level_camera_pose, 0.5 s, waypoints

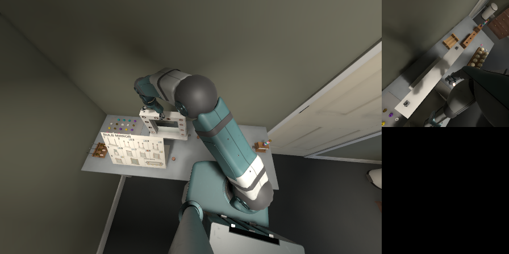R -236 641 432, -59 81 5, 80 59 -9, 96, tips 19 -12 123, 21 104 125, 4 105 126. Base. Head 12 62. Camera 1028, 0 88 47, 100 0 0
R441660358441581505580559491096t500500500i500500500m500500500 B500500500 E500500

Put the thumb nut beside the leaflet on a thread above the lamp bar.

R443670351439579498579561503058t497525501i500479501m500477499
